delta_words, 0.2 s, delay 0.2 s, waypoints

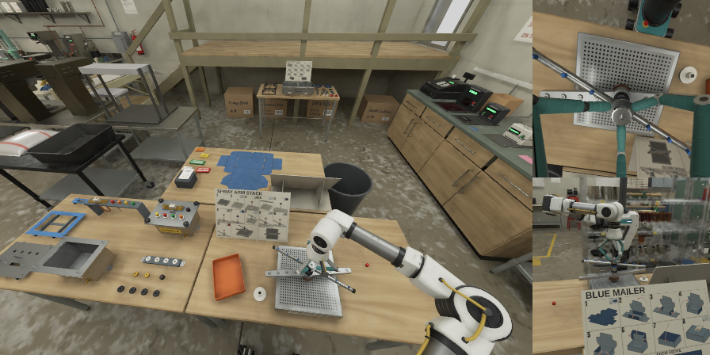R 191 825 297, 0 100 0, -90 0 44, 37, tips 0 -25 168, 21 13 167, -21 13 168. Base. Camera 982, 0 68 73, 100 0 0

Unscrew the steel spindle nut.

R right 0 ccw 29 close 24t500509498i493495498m508496497 B500500500
